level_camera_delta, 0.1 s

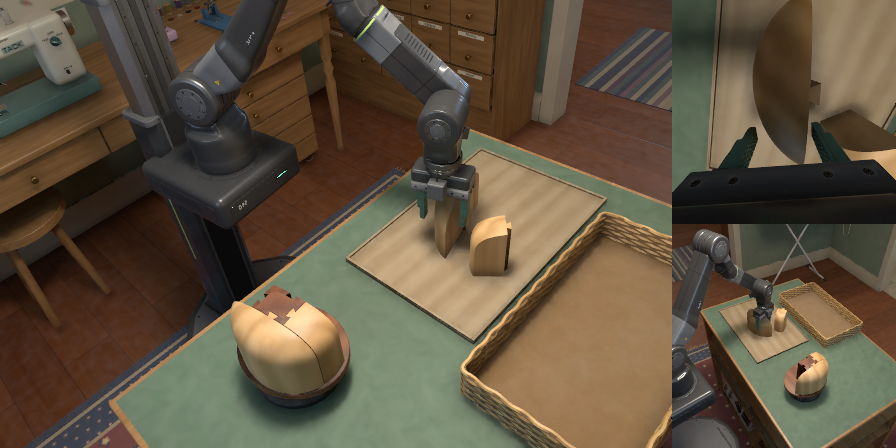R 112 754 815, 0 100 1, 90 0 -45, 70. Base. Camera 840, -9 67 73, 99 14 0

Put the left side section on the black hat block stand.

R500523500500500500500 B500500500
